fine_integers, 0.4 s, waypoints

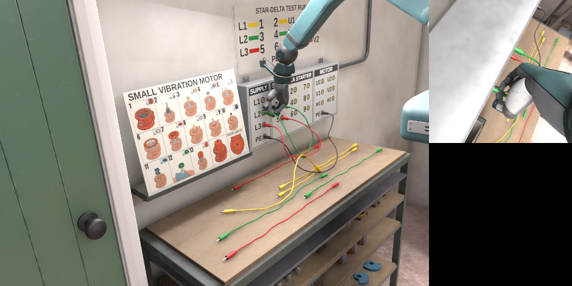R 658 51 1118, 29 60 -75, -3 -78 -63, 0, tips 17 36 106, 19 56 109, 6 45 63. Camera -183 1025 1472, 72 -61 -33, -66 -74 -9
65798,5106,111754,-24428,1639,-3516,0,1727,3605,10616,1851,5554,10861,636,4521,6324

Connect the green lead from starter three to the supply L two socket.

66947,5164,111955,-24388,1633,-3567,0,2259,6079,8818,2464,3202,8926,637,4449,6305
